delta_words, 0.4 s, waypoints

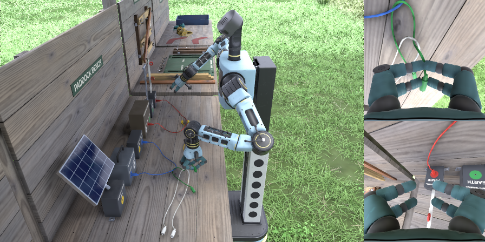R -95 831 1949, -59 71 38, -37 18 -91, 25, tips 19 -20 109, 19 21 109, -19 21 109, -19 -21 110. L 21 905 1131, -1 100 0, 93 1 38, 0, tips 19 5 106, 19 -5 106, -19 -10 106, -19 12 107. Base. Camera 977, -2 49 87, 100 4 0

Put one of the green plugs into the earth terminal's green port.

R left 1 down 1 tipaway 0t500500500i500500500m500500500r500499500 L left 36 up 33 away 122 cw 29 tipright 1 open 1t500486487i500520479m500520479r500478478 B500500500
